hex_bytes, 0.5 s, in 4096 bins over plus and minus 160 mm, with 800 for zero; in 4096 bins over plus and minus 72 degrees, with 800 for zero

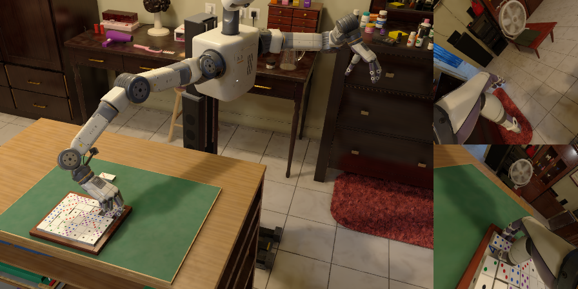R -332 952 1043, 10 99 -4, 94 -10 -34, 26, tips 15 26 124, 24 66 126, 6 67 126, -10 43 56, -22 41 51. L 611 704 1603, 0 100 0, -80 0 60, 96, tips 15 12 123, 21 -106 124, 4 -106 125, -13 -107 122, -28 -104 102. Base. Camera 1814, 1 55 84, 100 -2 0

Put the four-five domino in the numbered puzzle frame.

8037CC788A217F07FB8BD7FE7798018028888047FE87D7FF8067EA84F8037F1843800800800800800800000800800800800800800800800800800800800800800800800800800
